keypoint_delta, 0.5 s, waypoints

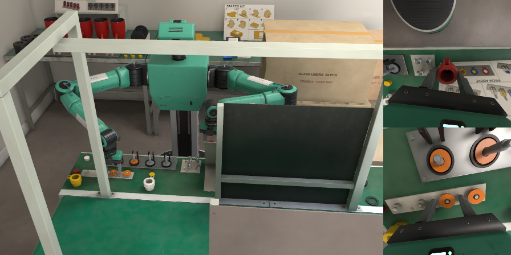R -417 1268 1477, -1 100 -1, 100 1 -9, 58. L 81 1160 1557, 0 100 0, 96 0 -28, 52. Base. Camera 1293, -1 56 83, 100 2 0

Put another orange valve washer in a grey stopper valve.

R500500500531500498470500503 L500500500491500503510500497 B500500500
